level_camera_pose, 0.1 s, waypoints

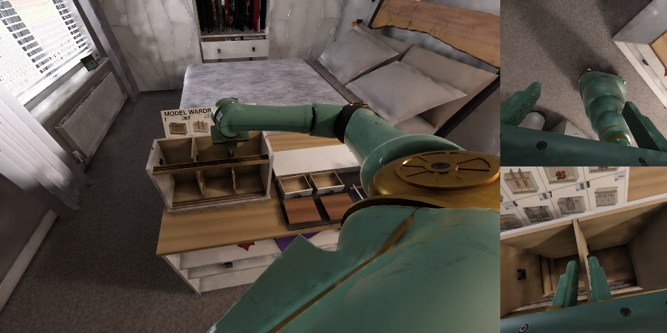R -69 431 526, -9 83 54, 99 0 16, 15. L -439 349 -4, 0 100 0, 73 0 68, 110. Base. Head -43 46. Camera 1482, 0 72 69, 100 0 0
R483608381491583554599500516015 L390587249500600500573500568110 B500500500 E500500

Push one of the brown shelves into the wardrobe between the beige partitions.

R484599379491584554599500516016 E501500
